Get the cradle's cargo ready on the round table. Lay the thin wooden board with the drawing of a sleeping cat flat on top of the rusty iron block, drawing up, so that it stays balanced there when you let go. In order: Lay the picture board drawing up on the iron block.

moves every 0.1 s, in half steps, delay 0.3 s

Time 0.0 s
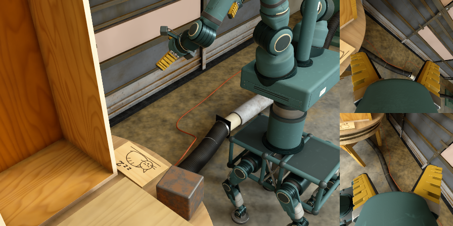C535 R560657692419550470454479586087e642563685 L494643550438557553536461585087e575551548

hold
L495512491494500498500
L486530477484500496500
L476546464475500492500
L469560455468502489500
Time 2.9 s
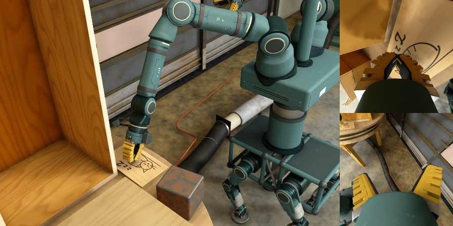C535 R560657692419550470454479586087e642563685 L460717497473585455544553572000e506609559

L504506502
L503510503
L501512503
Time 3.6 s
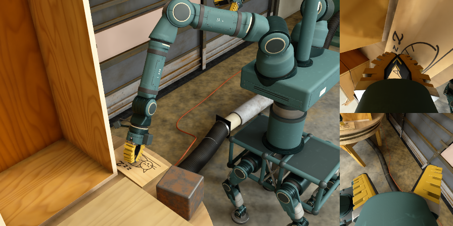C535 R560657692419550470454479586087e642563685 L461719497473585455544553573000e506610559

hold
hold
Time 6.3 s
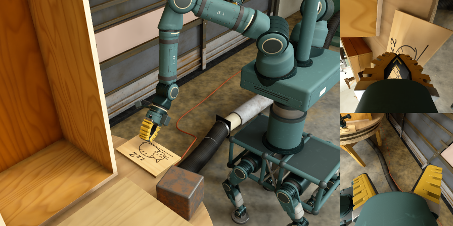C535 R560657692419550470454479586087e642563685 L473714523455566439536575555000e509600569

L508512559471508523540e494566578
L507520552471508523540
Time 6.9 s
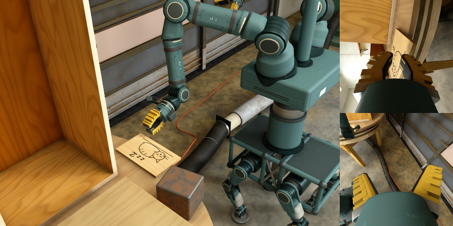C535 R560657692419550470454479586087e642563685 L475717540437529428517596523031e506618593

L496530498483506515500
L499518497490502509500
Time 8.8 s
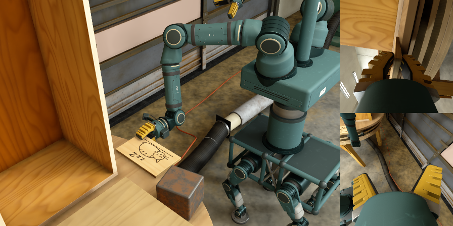C535 R560657692419550470454479586087e642563685 L466727534431500428500600500012e505647596

hold
L498476499497500503500
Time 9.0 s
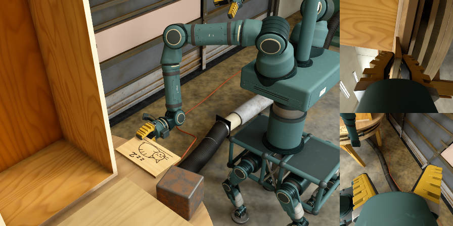C535 R560657692419550470454479586087e642563685 L466727535431500428500600500009e505647596

L500452496493500506500
L506430485493500506500
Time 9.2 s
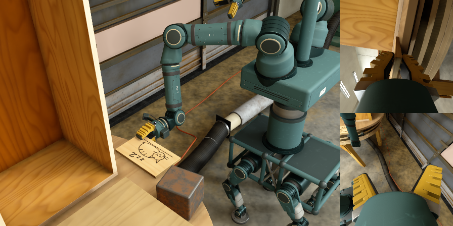C535 R560657692419550470454479586087e642563685 L466727535431500428500600500009e505647596

L512414475494498504500
L515408463494498504500
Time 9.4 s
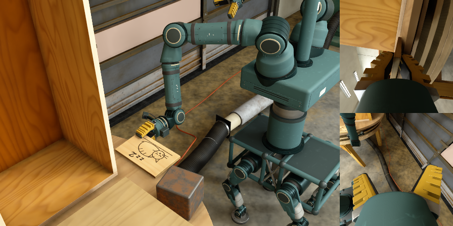C535 R560657692419550470454479586087e642563685 L466723534431498428498600499009e505645596

L521410450495496502500
L528424438e501448481
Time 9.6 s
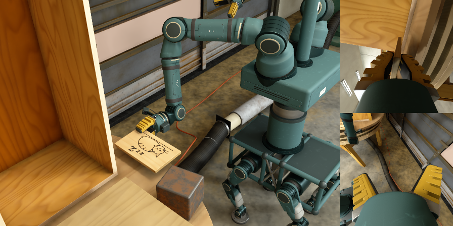C535 R560657692419550470454479586087e642563685 L467715532431495428496600497009e505640596

L533440425497496501500
L539466416
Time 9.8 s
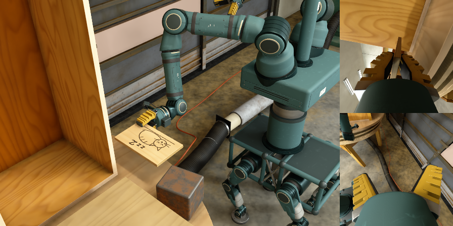C535 R560657692419550470454479586087e642563685 L469705528432493427495600495009e505632596

L543484405497496501500
L545494402
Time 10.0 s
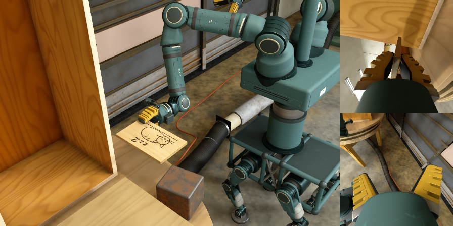C535 R560657692419550470454479586087e642563685 L472697521432493427495600495009e505625593

L545500402498496499500
L544504403498496499500
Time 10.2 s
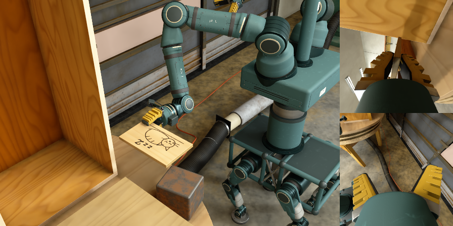C535 R560657692419550470454479586087e642563685 L477694511433492426494600495009e504623589

L542504407498496499500e493536439
L538510418e495540448
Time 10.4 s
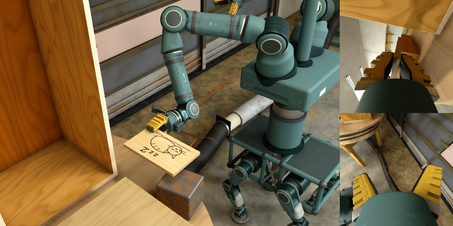C535 R560657692419550470454479586087e642563685 L482694500434492425494600494009e503625582

L530516437
L523518455498498499500
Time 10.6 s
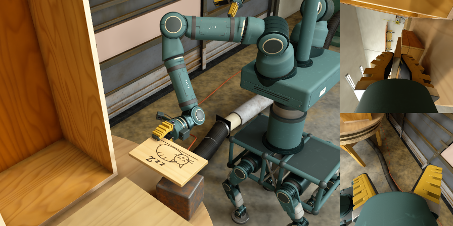C535 R560657692419550470454479586087e642563685 L487694490435492424494600494009e502629575

L514516471
L505510487500498500500
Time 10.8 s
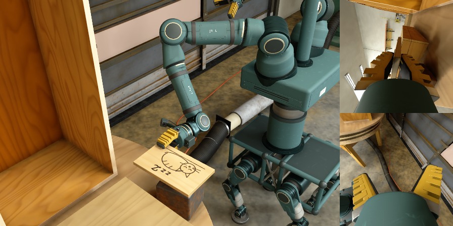C535 R560657692419550470454479586087e642563685 L491696481436492424494600494009e501633569

hold
hold
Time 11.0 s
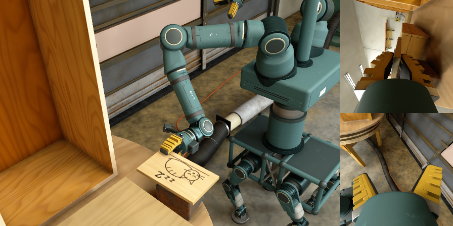C535 R560657692419550470454479586087e642563685 L493698477436492424495600494009e501636564

L502500501498500499500
L502504501
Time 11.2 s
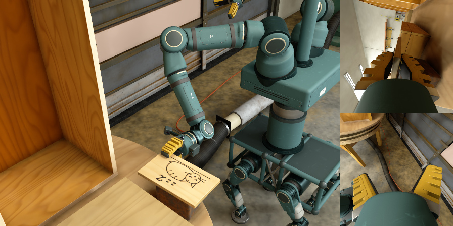C535 R560657692419550470454479586087e642563685 L493699476437492423494600494009e501638563

L500508500
L500510500
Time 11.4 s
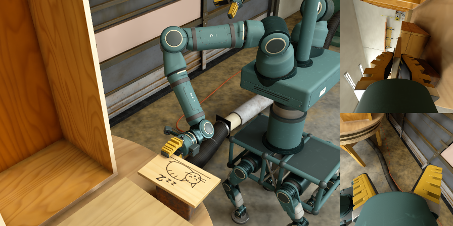C535 R560657692419550470454479586087e642563685 L493699476437492423494600494009e501638563

L500510500
L500510500
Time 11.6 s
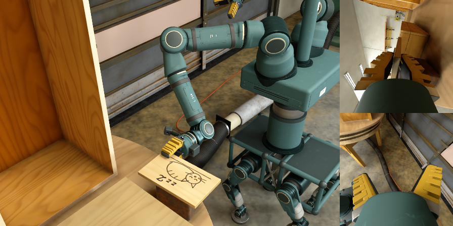C535 R560657692419550470454479586087e642563685 L493699476437492423494600494009e501638563

L500512500
L500500500
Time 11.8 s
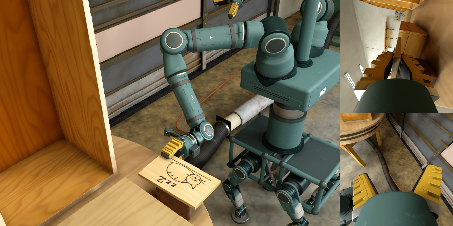C535 R560657692419550470454479586087e642563685 L493701476437492423495600494009e501639562

hold
L500500500500500500500
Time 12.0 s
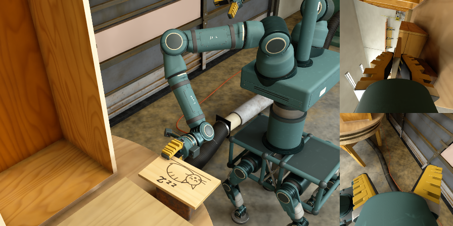C535 R560657692419550470454479586087e642563685 L493701476437491423494600493009e501640562

hold
hold
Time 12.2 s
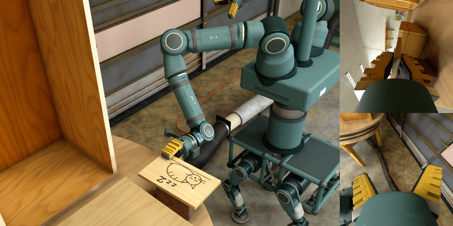C535 R560657692419550470454479586087e642563685 L493701476437492423495600493009e501640562

hold
L499500502500500500530
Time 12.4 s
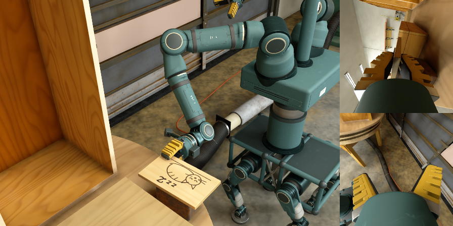C535 R560657692419550470454479586087e642563685 L493701476437491423495600493009e501640562

hold
hold
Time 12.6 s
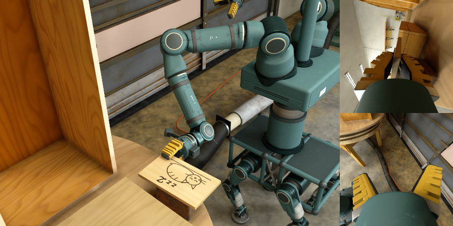C535 R560657692419550470454479586087e642563685 L493701476437491423495600493009e501640562

hold
hold
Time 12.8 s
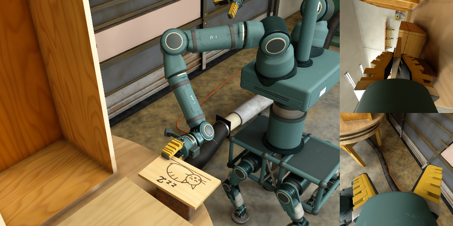C535 R560657692419550470454479586087e642563685 L493701476437492423495600494009e501640562

hold
hold
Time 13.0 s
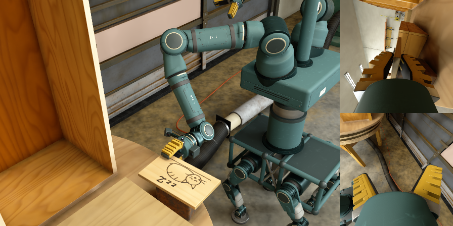C535 R560657692419550470454479586087e642563685 L493701476437492423495600494023e501640562

hold
L511498511500500500515
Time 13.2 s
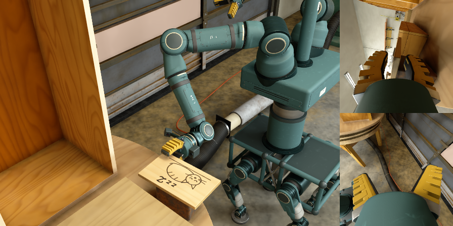C535 R560657692419550470454479586087e642563685 L493701476437491423495600493037e501640562

L524498527500500500540
L536498543500500500540
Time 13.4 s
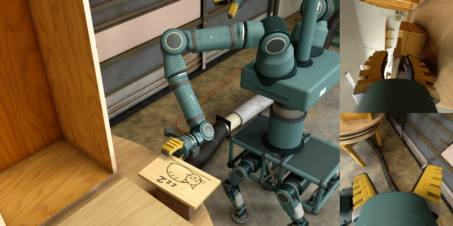C535 R560657692419550470454479586087e642563685 L493701476437491423495600493037e501640562

L545496553500500500540
L551492560500500500540e499500534
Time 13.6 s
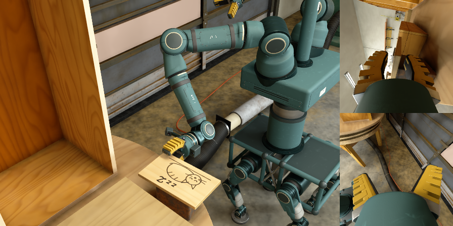C535 R560657692419550470454479586087e642563685 L495701478437491423495600493037e501640563

L552488562500500500527e500500537
L545488553
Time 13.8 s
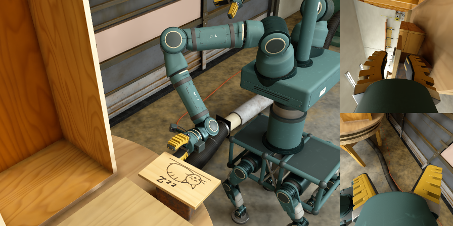C535 R560657692419550470454479586087e642563685 L499700483437492423495600494048e501639565

L532490537
L518496520
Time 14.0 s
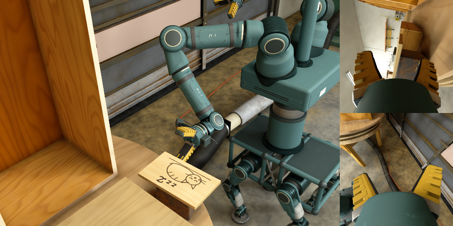C535 R560657692419550470454479586087e642563685 L505699490436492423495600494084e501639568

hold
hold
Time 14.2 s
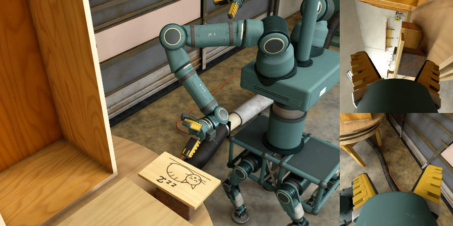C535 R560657692419550470454479586087e642563685 L510698496436492423495600494087e501638572

hold
hold
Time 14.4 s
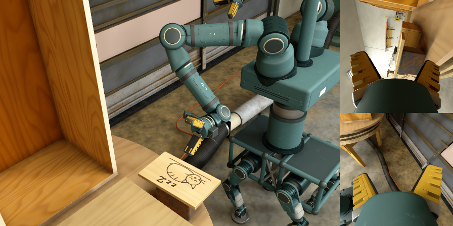C535 R560657692419550470454479586087e642563685 L511697497436492423495600494087e501638573

hold
hold
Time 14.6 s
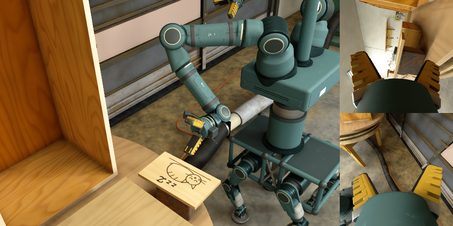C535 R560657692419550470454479586087e642563685 L511698497436492423495600494087e501638573

hold
hold
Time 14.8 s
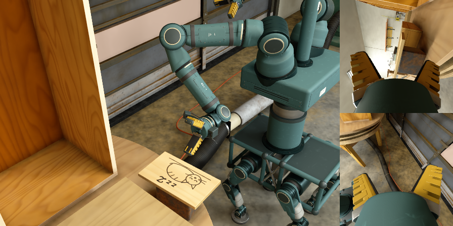C535 R560657692419550470454479586087e642563685 L511698497436492423495600494087e501638573

hold
hold
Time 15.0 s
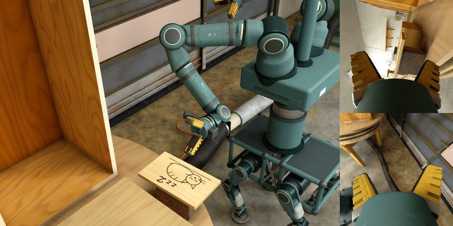C535 R560657692419550470454479586087e642563685 L511698497436492423495600494087e501638573

hold
hold
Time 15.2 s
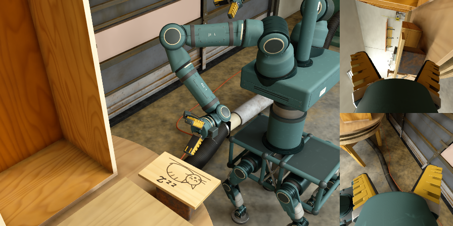C535 R560657692419550470454479586087e642563685 L511698497436492423495600494087e501638573

done
